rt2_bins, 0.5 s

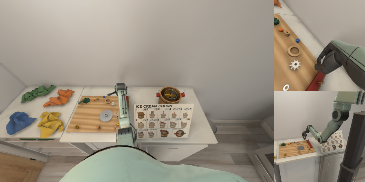R 750 -148 85, 0 -1 -100, 99 -12 1, 5, tips 20 39 148, 21 74 149, 8 53 84, -13 48 74. Base. Head -25 49. Camera 101 -33 872, 60 -28 -75, -43 -90 0

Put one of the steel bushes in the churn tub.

0 85 57 172 128 126 108 255 128 127 128 128 128 128 128 129 124 128 129 123 128 128 128 128 128
